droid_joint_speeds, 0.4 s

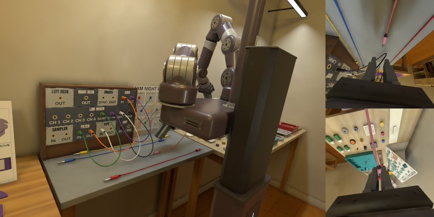R joints 15 17 16 131 93 -38 -25, 325 -404 299, 1 -64 -77, 100 2 0, 12. L joints -51 65 12 87 150 -54 -13, 325 8 103, 0 65 -76, -100 0 0, 22. Torso joints 832. Base. Camera -372 647 456, 72 -66 -21, -65 -75 12

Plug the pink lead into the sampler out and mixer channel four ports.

[0.00, 0.00, 0.00, 0.00, 0.00, 0.00, 0.00, 0.99, 0.00, 0.30, 0.02, -0.25, -0.02, 0.06, 0.04, 0.76, 0.000, 0.000, 0.000, 0.000]
